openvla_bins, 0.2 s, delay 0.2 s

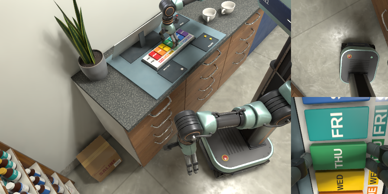R 142 -329 1256, 13 56 82, 71 53 -47, 68, tips 0 -44 146, 12 41 146, -12 41 146. L 155 215 798, 13 56 82, -24 -78 57, 126, tips 0 75 145, 12 -74 147, -12 -74 147. Base. Camera 918, -13 -56 -82

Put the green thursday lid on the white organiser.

128 128 128 128 128 128 154 128 127 128 128 129 128 128 129 128 128 128 128 128 128 128 255 128 128 128 128 128 128 128 128 128 128 128 128
